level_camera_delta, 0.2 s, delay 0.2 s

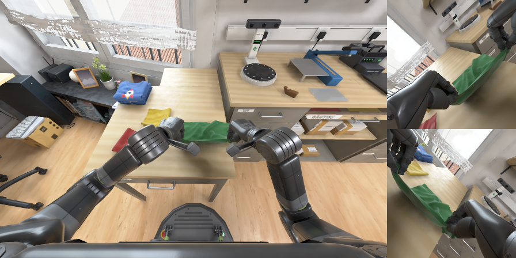R 152 445 293, -5 98 19, -24 -20 95, 0, tips 13 42 125, 23 51 126, 3 51 126, -12 46 122, -28 88 110. L -55 434 290, 4 98 19, -23 20 -95, 0, tips 15 -42 125, 23 -51 126, 4 -48 125, -12 -47 122, -28 -49 109. Base. Head 0 49. Camera 1339, 0 80 61, 100 0 0

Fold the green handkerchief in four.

R500512482497500499500t504521491i497486494m501494497r500501500l500501499 L500511479498500501500t502478491i496515494m501505497l500499500 B500500500
